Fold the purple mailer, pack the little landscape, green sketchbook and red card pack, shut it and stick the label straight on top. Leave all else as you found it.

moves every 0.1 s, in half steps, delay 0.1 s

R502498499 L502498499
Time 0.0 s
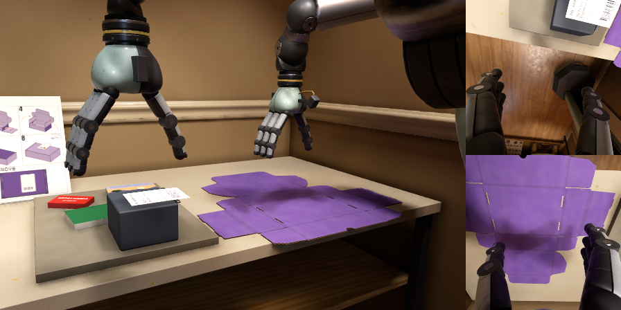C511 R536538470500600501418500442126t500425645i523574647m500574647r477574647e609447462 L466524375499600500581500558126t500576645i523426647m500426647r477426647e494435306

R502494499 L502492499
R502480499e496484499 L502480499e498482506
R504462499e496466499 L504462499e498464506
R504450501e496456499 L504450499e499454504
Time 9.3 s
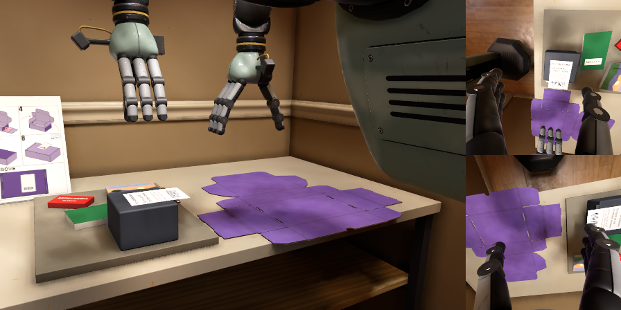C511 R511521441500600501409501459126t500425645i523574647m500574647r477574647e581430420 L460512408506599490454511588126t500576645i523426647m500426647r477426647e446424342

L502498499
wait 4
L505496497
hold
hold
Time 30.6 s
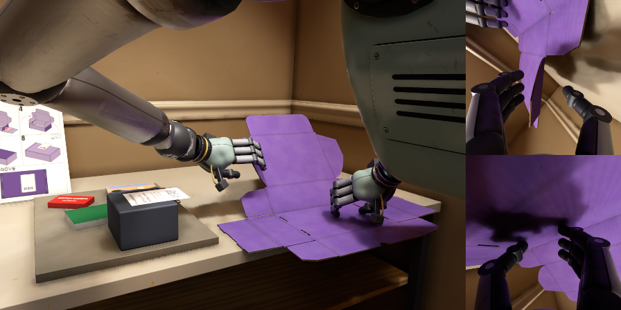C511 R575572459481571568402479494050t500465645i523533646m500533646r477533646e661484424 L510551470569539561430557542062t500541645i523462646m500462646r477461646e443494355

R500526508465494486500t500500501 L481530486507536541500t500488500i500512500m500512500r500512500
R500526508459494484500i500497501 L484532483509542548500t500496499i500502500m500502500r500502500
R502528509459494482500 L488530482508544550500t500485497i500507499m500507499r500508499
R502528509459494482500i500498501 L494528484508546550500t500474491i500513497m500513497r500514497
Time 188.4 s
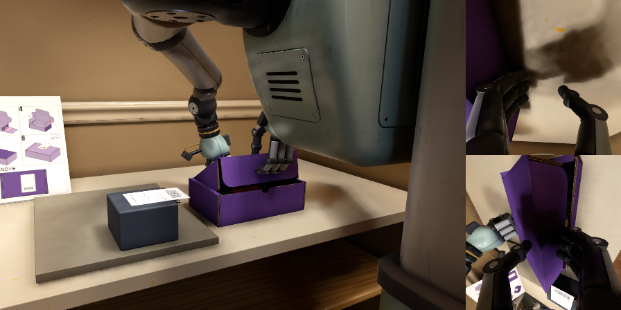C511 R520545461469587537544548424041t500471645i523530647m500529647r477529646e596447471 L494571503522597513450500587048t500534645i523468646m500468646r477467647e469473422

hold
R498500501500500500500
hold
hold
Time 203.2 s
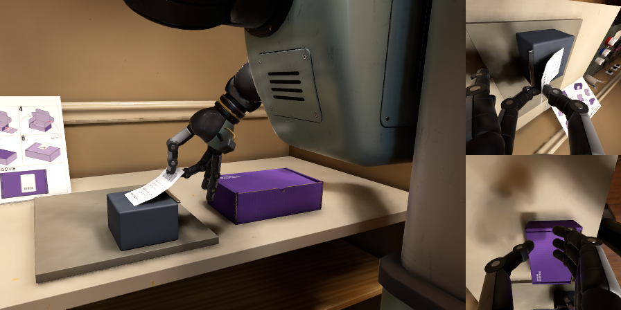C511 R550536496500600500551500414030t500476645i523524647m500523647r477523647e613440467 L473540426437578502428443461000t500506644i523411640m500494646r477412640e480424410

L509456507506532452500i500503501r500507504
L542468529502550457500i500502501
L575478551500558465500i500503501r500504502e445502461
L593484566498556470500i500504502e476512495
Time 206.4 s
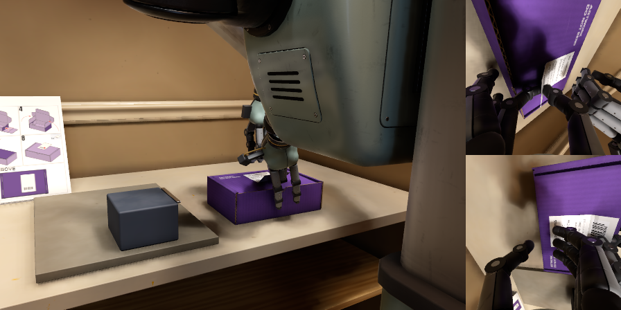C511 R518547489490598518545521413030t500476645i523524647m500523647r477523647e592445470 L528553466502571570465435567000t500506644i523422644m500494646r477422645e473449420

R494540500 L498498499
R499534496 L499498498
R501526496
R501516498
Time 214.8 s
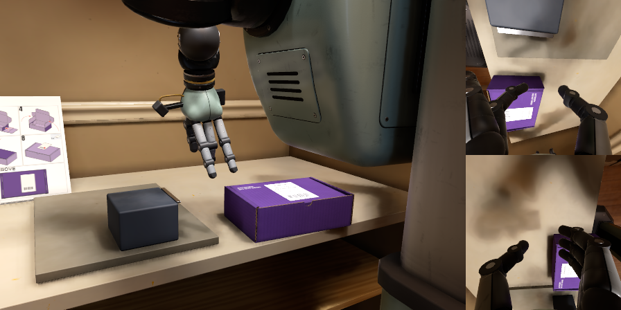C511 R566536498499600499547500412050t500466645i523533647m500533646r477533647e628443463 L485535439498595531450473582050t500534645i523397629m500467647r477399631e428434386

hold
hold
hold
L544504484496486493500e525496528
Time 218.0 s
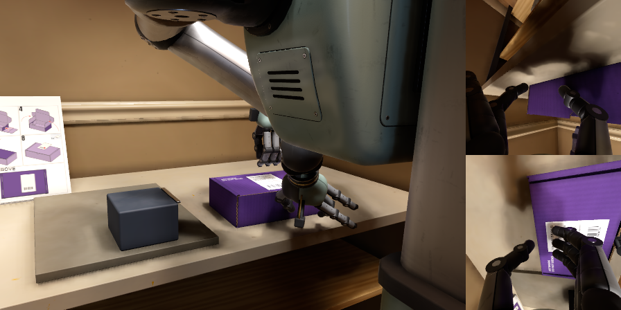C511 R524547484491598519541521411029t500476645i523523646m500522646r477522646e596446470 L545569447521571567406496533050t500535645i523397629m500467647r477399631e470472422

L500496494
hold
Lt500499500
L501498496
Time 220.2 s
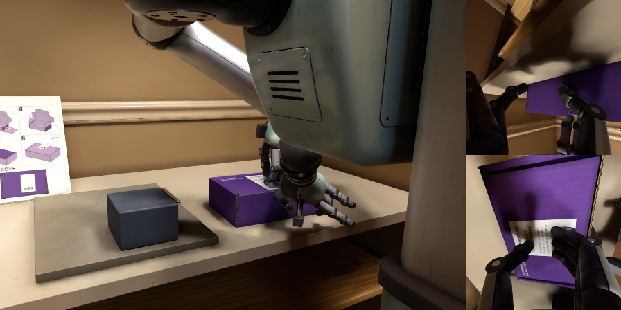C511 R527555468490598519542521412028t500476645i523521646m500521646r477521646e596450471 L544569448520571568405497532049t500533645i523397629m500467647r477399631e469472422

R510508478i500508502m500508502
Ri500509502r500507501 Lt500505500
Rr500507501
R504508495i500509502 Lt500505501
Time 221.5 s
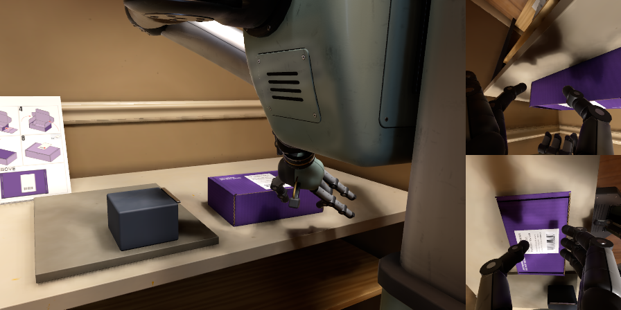C511 R539540472497600506543507410054t500465645i523538647m500537647r477537647e609442468 L541560443520580557407497537064t500544645i523397629m500462647r477399631e465463421

R582480571e558498485 L414438459476518510500
R584484562499500498500 L412440465477522514500
R593488560 L411440477480530519500
R586494549 L409444491482534520500
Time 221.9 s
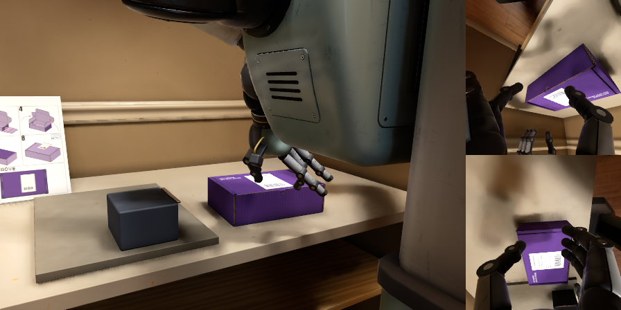C511 R556536488500600500543500410059t500461645i523538647m500538647r477538647e623441465 L524547435519590539413497550070t500545645i523397629m500458647r477399631e445448408

R547498526 L406448502482534520500
L412456508484530518500
L447474504490518512500
R497498497 L484492499
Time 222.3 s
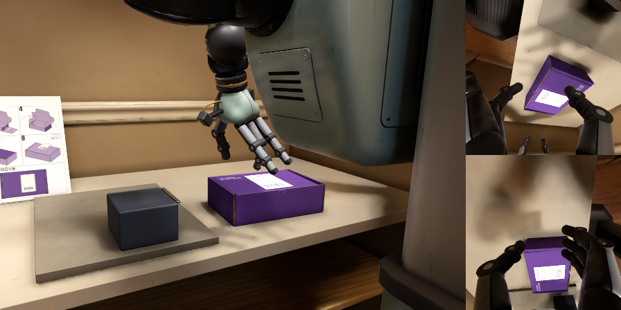C511 R568536495500600500543500410060t500461645i523538647m500538647r477538647e631443462 L504536435513596523429493570070t500545645i523397629m500458647r477399631e431438393

hold
hold
hold
hold
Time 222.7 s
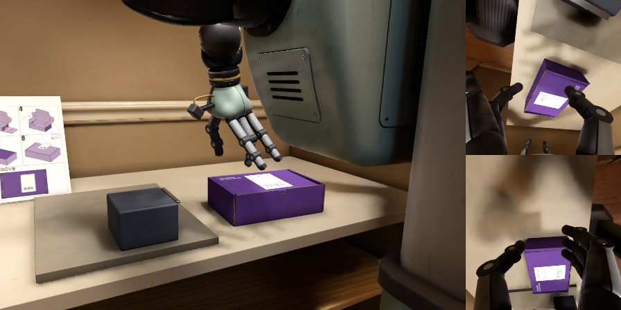C511 R568536495500600500543500410060t500461645i523538647m500538647r477538647e630443462 L502535435512597521431493572070t500545645i523397629m500458647r477399631e431437392

hold
L499502498
hold
hold
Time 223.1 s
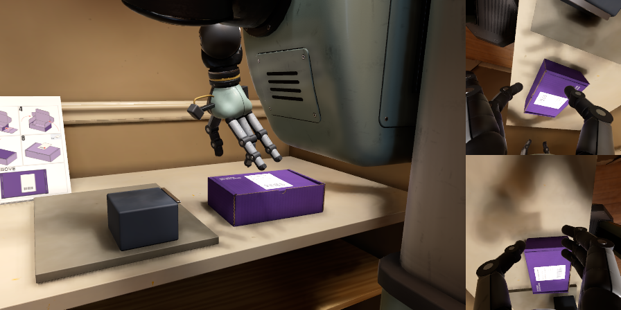C511 R568536495500600500543500410060t500461645i523538647m500538647r477538647e630443463 L502535435512597521431493572070t500545645i523397629m500458647r477399631e431438393

hold
hold
hold
hold
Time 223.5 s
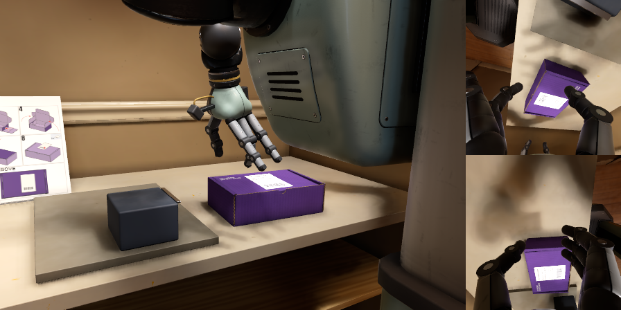C511 R568536495500600500543500410060t500461645i523538647m500538647r477538647e630443463 L502536435512597521431493572070t500545645i523397629m500458647r477399631e431438393

hold
hold
hold
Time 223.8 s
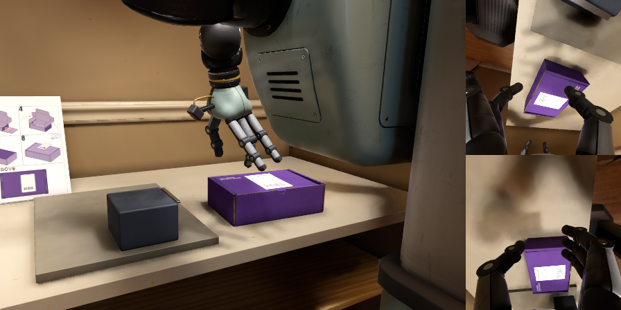C511 R568536495500600500543500410060t500461645i523538647m500538647r477538647e630443463 L502536435512597521431493572070t500545645i523397629m500458647r477399631e431438393

hold
hold
hold
hold
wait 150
done
